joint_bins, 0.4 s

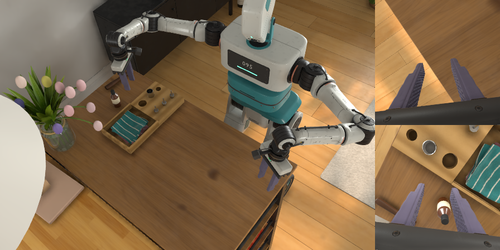R joints 96 72 -72 91 -87 114 86, 428 -453 1082, -1 1 -100, 91 41 0, 50. L joints 102 62 -85 102 97 -95 15, 481 312 1062, 15 -8 -99, -43 -90 0, 51. Torso joints 378. Base. Camera 1119 608 2344, -42 -44 -80, -63 77 -9

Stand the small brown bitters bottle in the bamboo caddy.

134 95 123 45 98 127 25 108 128 128 128 128 128 128 128 102 128 128 128 128
